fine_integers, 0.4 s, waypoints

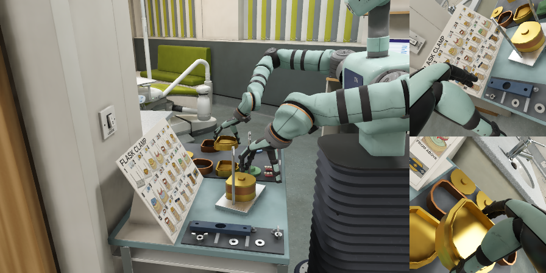R 533 -165 883, -1 0 -100, 97 -23 -1, 81, tips 12 -8 104, 17 96 100, 3 96 102. L 438 399 1019, 0 0 -100, -77 64 0, 81, tips 13 10 103, 18 -89 104, 3 -90 105. Base. Camera 500 1138 1396, 10 -93 -35, -100 -9 -4
53346,-16468,88333,-24599,-19468,84,8060,1174,-795,10381,1732,9569,9979,336,9586,10192,43790,39940,101896,-13355,28433,-43,8060,1270,1033,10331,1780,-8906,10425,345,-8955,10524,0,0,0

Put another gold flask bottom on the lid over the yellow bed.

55372,-2383,91166,-25501,-18299,-23,7635,1259,2556,10577,1657,7377,10475,359,8191,10385,43799,39981,101889,-13343,28422,-61,8060,1270,1033,10331,1783,-8905,10425,347,-8955,10524,8,-17,2
